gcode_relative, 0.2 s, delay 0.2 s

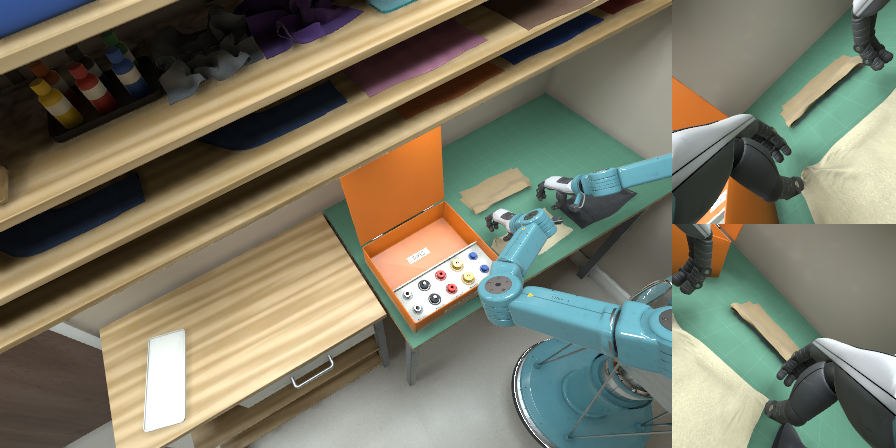R 519 -105 67, 0 0 -100, 100 4 0, 34, tips 15 22 124, 21 71 125, 4 72 126. L 511 98 67, 0 -1 -100, -100 -1 0, 34, tips 15 -22 124, 21 -71 125, 4 -71 125. Base. Camera 115 719 1178, 54 -14 -83, -47 -87 -16

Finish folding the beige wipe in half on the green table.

T1 G91 G1 X0.0 Y0.0 Z0.0 A0.0 B0.0 C0.0 S34.5
T2 G91 G1 X0.0 Y0.0 Z0.0 A0.0 B0.0 C0.0 S34.2
M100 (base) 15.2 -7.7 0.1
